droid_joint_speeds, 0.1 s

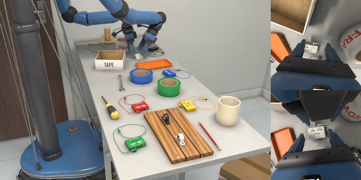R joints -9 34 45 16 -104 33, 509 -85 48, -46 20 -87, 39 92 0, 80. L joints -35 12 84 -2 -86 11, 466 -43 43, 15 -6 -99, 40 92 0, 68. Torso joints 734. Base. Camera -376 -1390 625, 48 74 -48, 84 -55 -1

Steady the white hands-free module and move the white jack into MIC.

[0.00, 0.02, -0.06, 0.00, 0.01, 0.00, 0.15, 0.00, 0.00, 0.00, 0.00, 0.00, 0.00, 0.27, -0.001, 0.000, 0.000, 0.00]
